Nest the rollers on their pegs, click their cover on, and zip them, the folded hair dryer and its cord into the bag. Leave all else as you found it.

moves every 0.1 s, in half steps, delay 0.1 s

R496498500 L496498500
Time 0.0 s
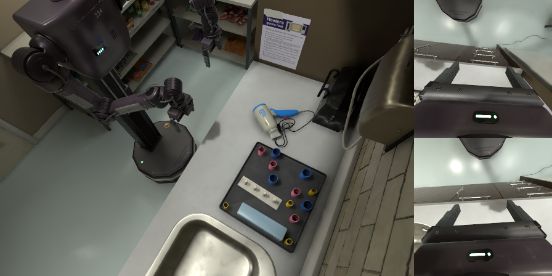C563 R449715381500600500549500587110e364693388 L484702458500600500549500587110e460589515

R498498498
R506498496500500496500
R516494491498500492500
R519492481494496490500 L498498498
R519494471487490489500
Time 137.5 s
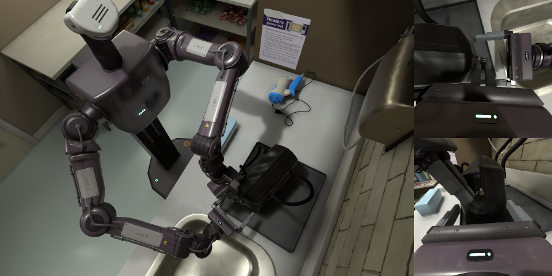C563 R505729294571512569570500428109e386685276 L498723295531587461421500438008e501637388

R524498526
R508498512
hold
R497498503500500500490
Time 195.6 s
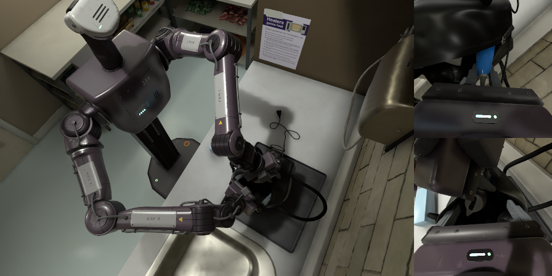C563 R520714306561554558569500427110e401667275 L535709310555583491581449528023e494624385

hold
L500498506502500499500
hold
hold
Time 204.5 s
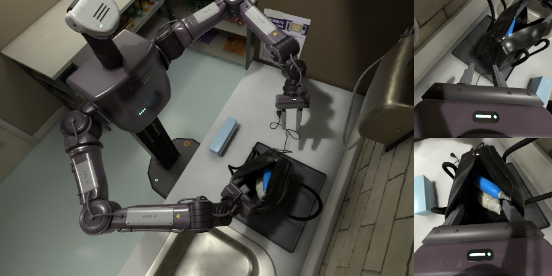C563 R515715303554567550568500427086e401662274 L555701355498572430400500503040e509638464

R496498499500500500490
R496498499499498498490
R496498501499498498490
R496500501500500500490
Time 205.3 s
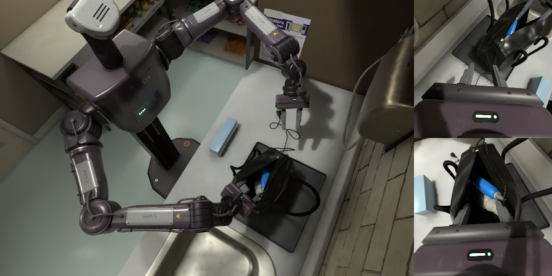C563 R515715303554567551569499427059e401661274 L555701355498572430400500503040e509638464

hold
hold
hold
hold
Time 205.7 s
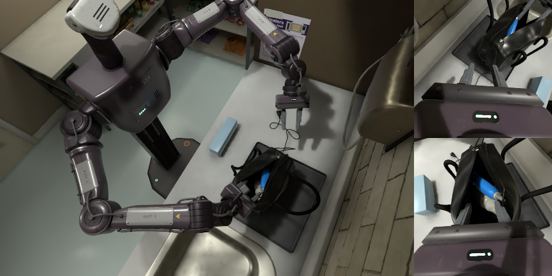C563 R515715302554567550569499427053e401661274 L555701355498572430400500503040e509638464

hold
L477486473508506498460
L456476444516514497500
R496500499 L445470427520520496500
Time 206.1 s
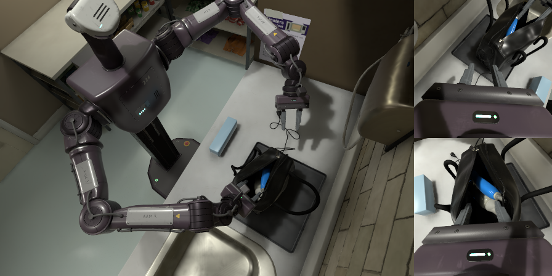C563 R515715303554567550569499427053e401661274 L554700353497573432400500504040e510637462

L443468421522520496500
L443470421524522495500
L444476425524522495500
L448490432519520494500
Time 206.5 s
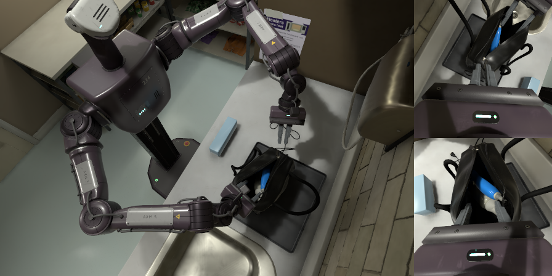C563 R515715302554567551569499427053e401661274 L542694336490583446402501520003e512627442

L455506438514516492500
L461522445510514491500
L464532450505512490500
L472540460502510491500
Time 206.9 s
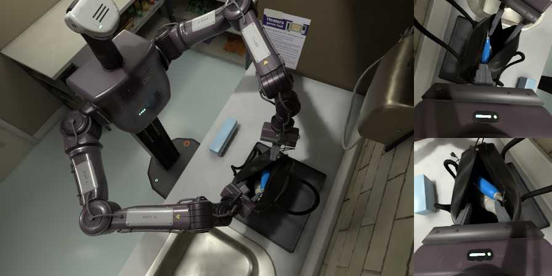C563 R515715302554567551569499427053e401661274 L532696320488590458406503534000e510622419

L479540471500506494500
L487540483501502496500
L491538492
L493540496500500500500
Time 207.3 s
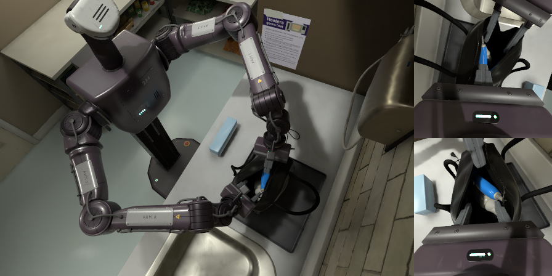C563 R515715302554567551569499427053e401661274 L528705314491591460408507538000e510626414

L493536498500500500540
L496522499500500500540
L498506501500500500540
L499498502500500500540
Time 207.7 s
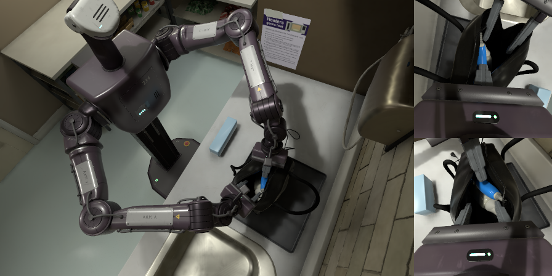C563 R515715302554567551569499427053e401661274 L527712313490591460408507538000e511628412

L499498502500500500531
L499498502
hold
hold
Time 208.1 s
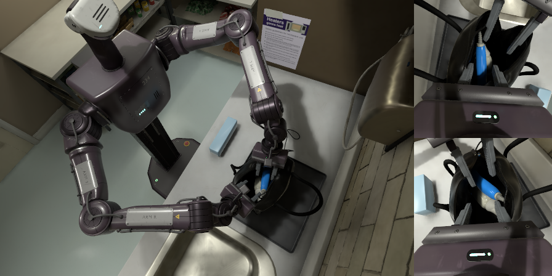C563 R515715302554567551569499427053e401661274 L527712313490591460408507538044e511628412

hold
hold
hold
hold
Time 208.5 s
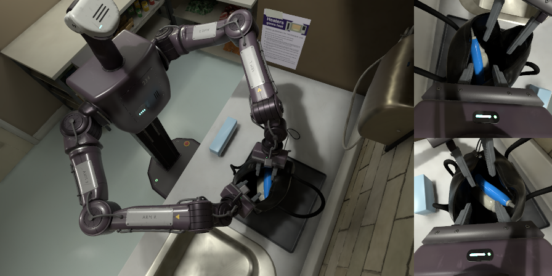C563 R515715302554567551569499427053e401661274 L527712313490591460408507538044e511629412

L500498506
hold
hold
hold
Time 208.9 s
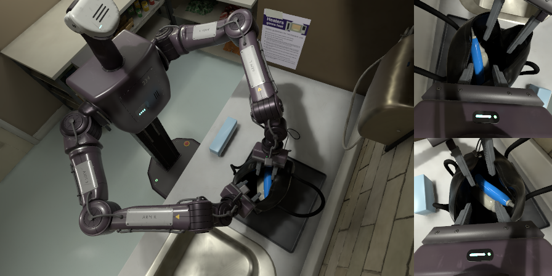C563 R515715302554567551569499427053e401661274 L528712313490591460408507538044e511628412

R497490503505500494500 L502506493507492496506
R495482504508500491500 L508514485515484494500
R494486502 L509518481517482493500
L509518481517482493500
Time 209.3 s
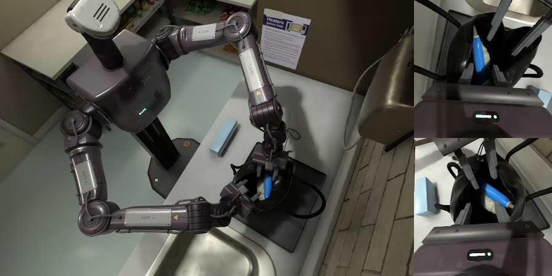C563 R515713303556564552569499427053e399662273 L529713312495593465406507533044e509628407

L509520483515484494500
L507520488511488495500
L503524491505492496500
L500526492501498498500
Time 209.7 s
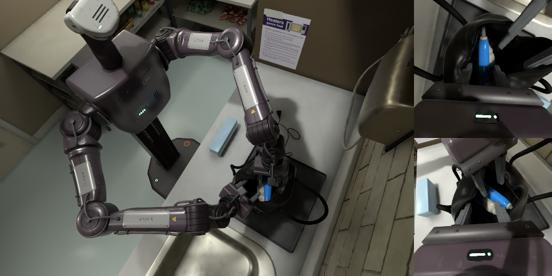C563 R514712302557563553569499427053e399662273 L531718307502597475403508522050e504631395

L498528494
L498526492
L499516496
hold
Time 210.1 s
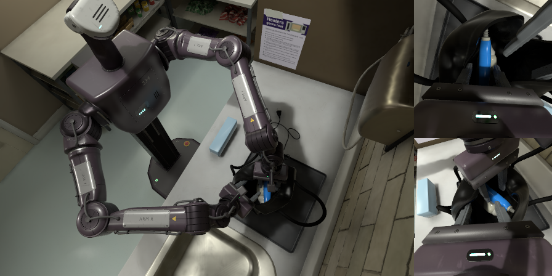C563 R514712303557563553569499427053e399662273 L531725305503597476403508521050e502635390

hold
L497498505500500500490
L499498504500500500490
L499498502500500500490
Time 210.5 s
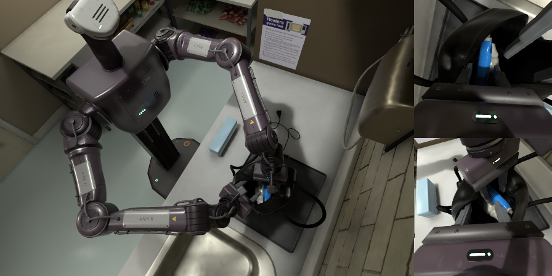C563 R514712303557563553569499427053e399662273 L531725305503597476403508521050e502635390

hold
hold
L499500504500500500490
L499500504500500500490
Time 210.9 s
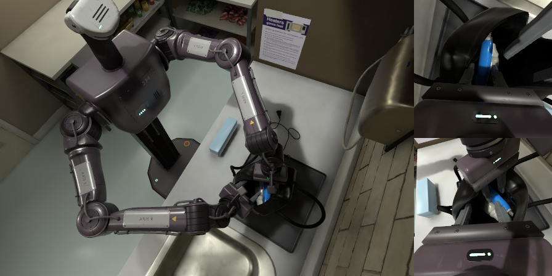C563 R514712303557563553569499427053e399662273 L531725304503597476403508521033e502635390

L499498504500500500490
L499498504500500500490
L499498502500500500490
L497498505498500499490
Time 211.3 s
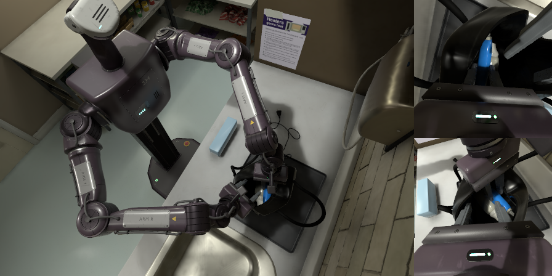C563 R514712303557563553569499427053e399662273 L531725305503597477403508521027e502635390

L495492510497506497490
L492486517497514497500
L495488518498520499500
L495494518499520502500
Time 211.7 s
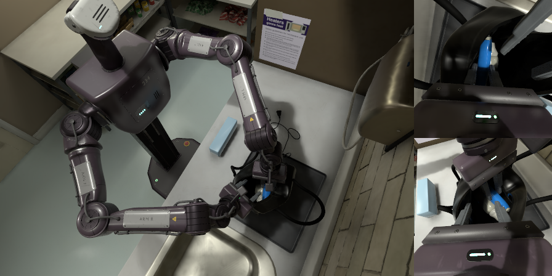C563 R514712303557563553569500427053e399662273 L530724306504597475404510526026e504633393

L497496518501520502490
L499500517501522502491
L499500519501522502493
L500502521501520502494
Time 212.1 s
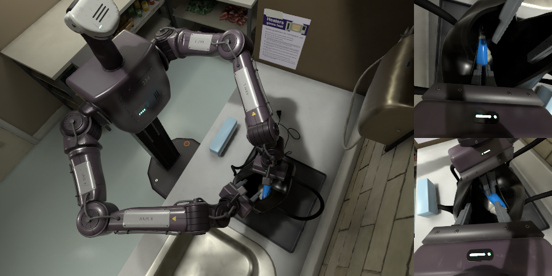C563 R514712303557563553569499427053e399662273 L530723309498597474409509541006e505632396

L500504515501512502500
hold
L497502505
hold
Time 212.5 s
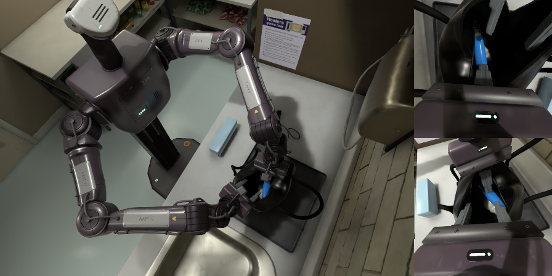C563 R514712303557563553569499427053e399662273 L530723311495597475414508550000e505631397

hold
L499498502500500500500
hold
hold
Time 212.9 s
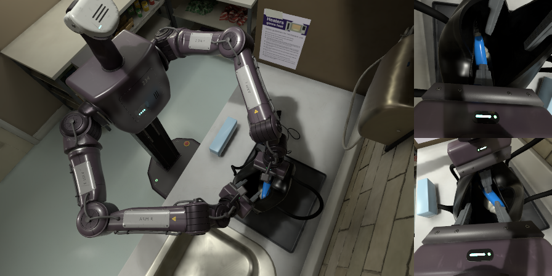C563 R514712303557563553569499427053e399662273 L530723311495597475414508550000e505631397

hold
hold
hold
R499500502501500498540 L498498501502492499540
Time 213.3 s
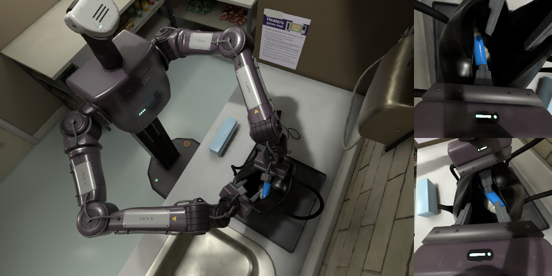C563 R514712303557563553569499427053e399662273 L530723311495597475414508550000e505631397

R501500502503500497540 L498496499504484499540
R500500500505500496540 L498494499506480498540
R500498500505500494540 L499494498506480498540
R501500502505500494540 L499494496506480498540
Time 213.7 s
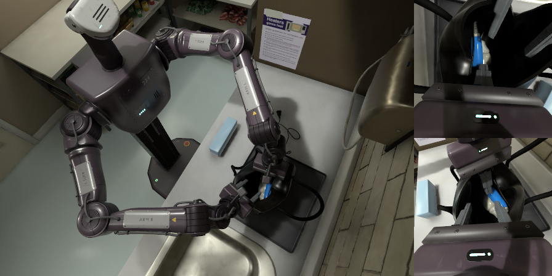C563 R515712303558561554569500427053e398663273 L530722310498597477409508541004e504631395

R501500502505500496540 L498496499506482498528
R501500502503500497534 L498496501504488499500
L499500502
L501510502
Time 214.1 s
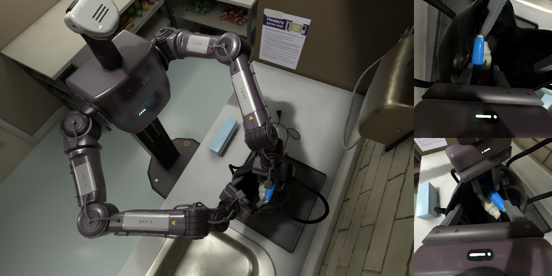C563 R515713302560557556569500427105e397665273 L530721309501598481405507530046e502631392

L501520502
L498524501
L498524499
L496534499
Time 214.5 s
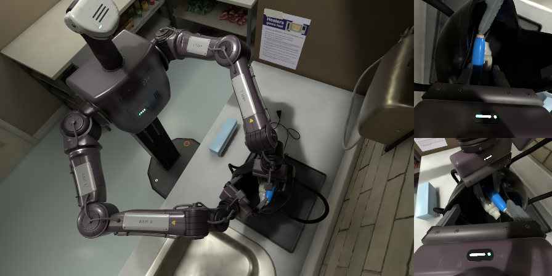C563 R515713302560557556569500427109e397665273 L530724308502598481405508530047e502633391

L494540502502502501490
L492540507504502505490
L492534509504500507490
L499504504
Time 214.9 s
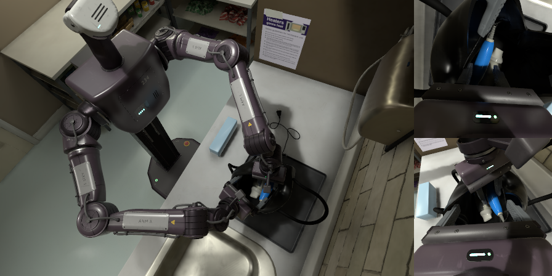C563 R515713302560557556569500427110e397665273 L530730308502598481405507530046e501637388

L495496506500500500490
L493496506498500499490
L495498506500500500490
L501502504500500500490
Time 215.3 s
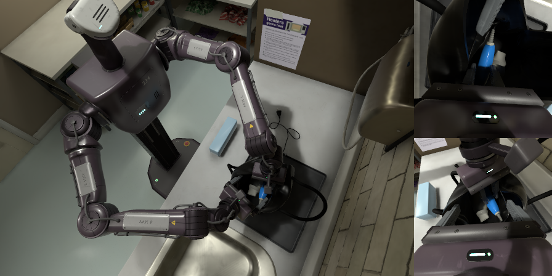C563 R515713302560557556569500427110e397665273 L530730308502598481405507530031e502636389

R501500502 L501504502500500500490
L498498509500506506490
L498492513502512512490
L499494517503518510500
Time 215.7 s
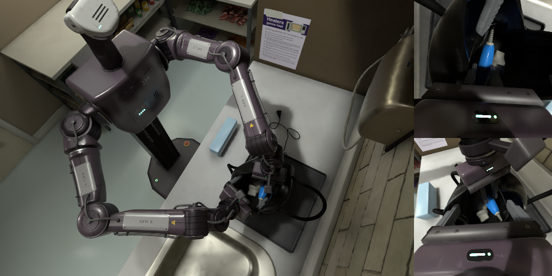C563 R515713302560557556569500427110e397665273 L530728308497598481406504533020e502636389

L494500521502522508482e498514492
Le501514496
L496504514
hold
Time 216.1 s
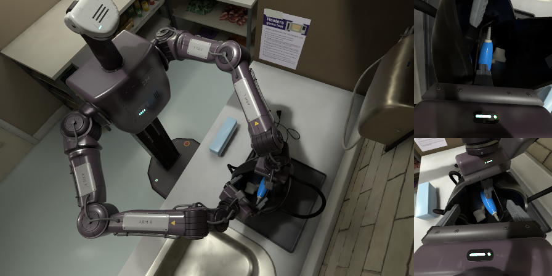C563 R515713302560557556568500427110e397665273 L530728310491598483410499543000e502637390

hold
hold
hold
hold
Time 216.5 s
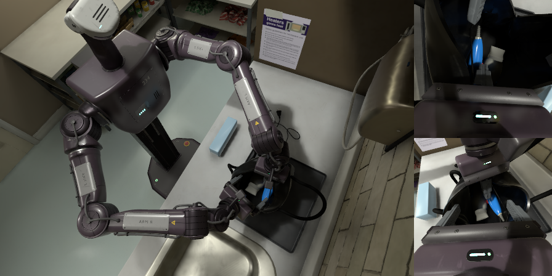C563 R515713302560557556569500427110e397665273 L530728311491598483410499543000e502637390

hold
hold
hold
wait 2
L496474507
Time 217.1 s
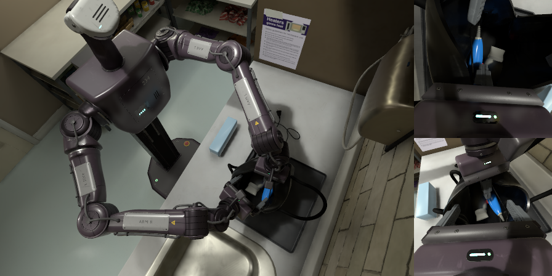C563 R515713302560557556569500427110e397665273 L530728311491598483410499543000e502637390

L495448512
L496436514
L494436514
R504500507 L496436516
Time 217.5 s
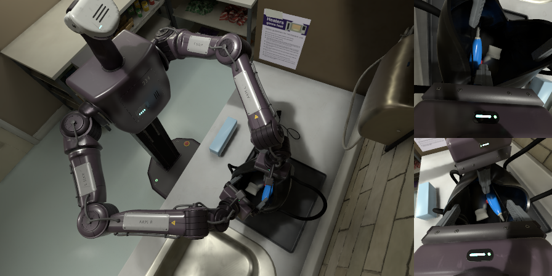C563 R515713302560557556569500427110e397665273 L529719312491598483410499543000e502631393

R512500511501500498500 L496434516496500501500
R515502514 L499422525491496505500
R513502517501500498500 L505412538485492506540
R514500519501500498500 L514424561483490505540
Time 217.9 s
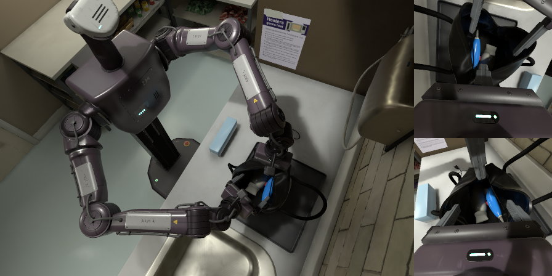C563 R517713303560556557569500427110e399666274 L529704315490597479409500542000e503623400

R513500517502500499500 L521446584485488505540
R507500510502500499500 L527472596487488506540
L532494599491488505540
L532502599492488502538
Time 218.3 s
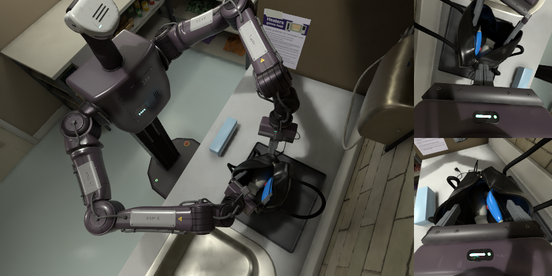C563 R520713306561555558569500427110e401667275 L533692331489594467406501534007e509619425

R498498501 L530504600492488502500
L530508602492488502500
L530516600492490502500
L529528596492490502500
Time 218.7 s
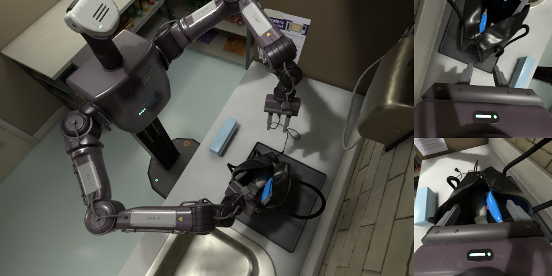C563 R520713306561555558569500427110e401667275 L542693356491591459403501524045e510626454

L527540592492490502500
L526552586494492502500
L524560580496494501500
L520568575496494501500e488552543
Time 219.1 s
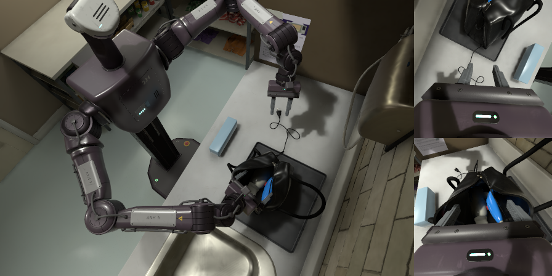C563 R520713307561555558569500427110e401667275 L547702374493588454402501518045e507634466

L521572571496492501500e487550539
L521574571496494501500e486538531
L521574571496494499500e485534527
L519574571496494501500e488532522
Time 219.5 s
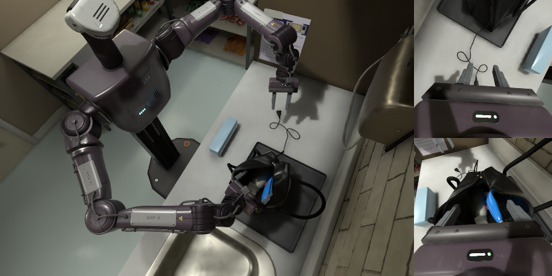C563 R520713307561555558569500427110e401667275 L553718390494587451401500513045e503644476

L519572570496494501500
L517568564496494501500
L517558556496494499500
L508532533
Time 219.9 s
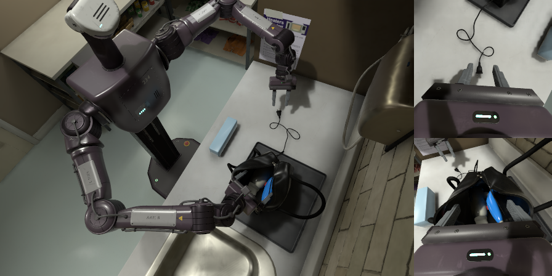C563 R520713307561555558569500427110e401667275 L558734405495585448400500509045e500650481

L499508511
hold
hold
hold
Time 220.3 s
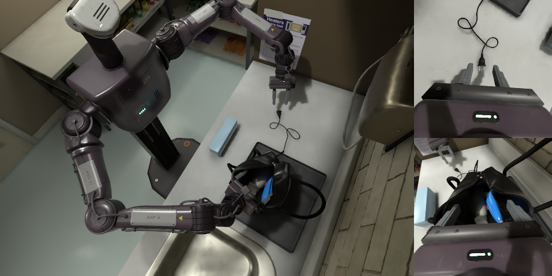C563 R520713307561555558569500427110e401667275 L559739409496585447400500508045e499651482

hold
L497498497
hold
hold
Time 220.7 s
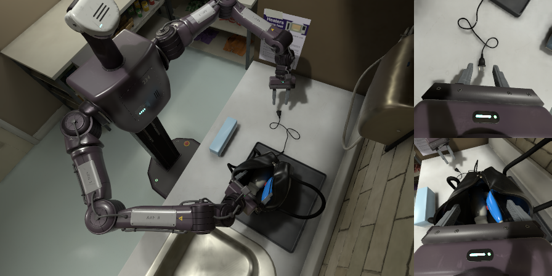C563 R520713307561555558569500427110e401667275 L559739409496585447400500507045e499651482

hold
L497516490
L500534479
L499542475
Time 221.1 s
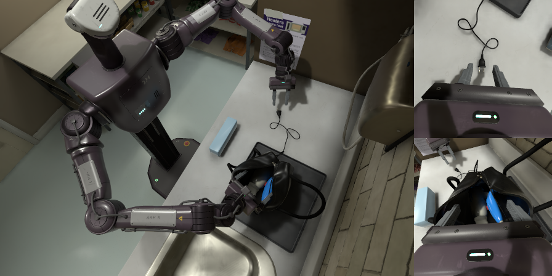C563 R520713307561555558569500427110e401667275 L559741408496585447400500507045e501652480

L499538475
L498532480
L495524483
L495512489
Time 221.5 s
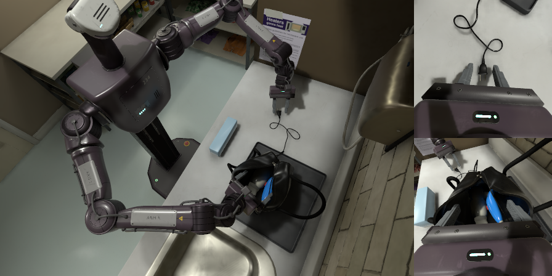C563 R520713306561555558569500427110e401667275 L559750403496585447400500508045e504653475

hold
hold
L498496501500500500464
hold
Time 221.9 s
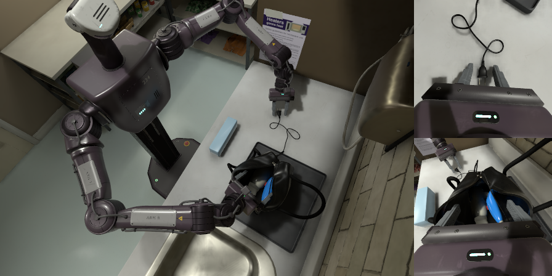C563 R520713307561555558569500427110e401667275 L559751402496585447400500507045e505653475

hold
L496498501
hold
hold
hold
